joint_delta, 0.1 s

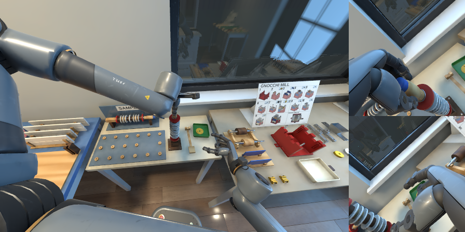R joints -27 46 -31 133 -29 -22 137, 432 -115 228, 43 84 -33, 86 -49 -13, 50, tips 16 1 123, 28 91 125, 6 44 74, -13 40 66. L joints 113 63 -112 132 60 -64 110, 529 71 329, 0 -1 -100, -99 -15 0, 33, tips 16 -21 124, 26 -71 124, 6 -71 124, -13 -40 66. Torso joints 729. Head 8 47. Camera 128 12 715, 67 10 -73, 15 -99 0

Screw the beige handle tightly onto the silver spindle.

R500499500499499502500501t500500500i500499500m500500500r500500500 L510390540431652326738501t500500500i500501500m500500500r500500500 T501
